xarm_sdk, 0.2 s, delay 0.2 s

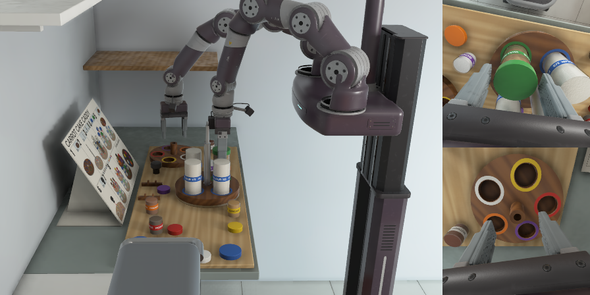R 546 -296 108, 1 0 -100, 98 19 1, 65. L 376 -51 144, 0 0 -100, 1 100 0, 72. Base. Camera 436 1548 798, -3 -93 -37, -100 3 1
right.set_servo_cartesian([546.0, -296.2, 108.2, 179.6, 0.2, 100.8])
right.set_gripper_position(589)
left.set_servo_cartesian([376.3, -50.6, 144.1, -180.0, 0.2, 179.2])
left.set_gripper_position(647)
base.move(0.0, 0.0, 0.0)

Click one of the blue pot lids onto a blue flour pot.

right.set_servo_cartesian([545.8, -296.2, 108.4, 179.6, 0.2, 100.8])
left.set_servo_cartesian([376.4, -50.7, 151.9, -179.8, 0.2, 179.1])
base.move(-0.1, 0.0, 0.0)
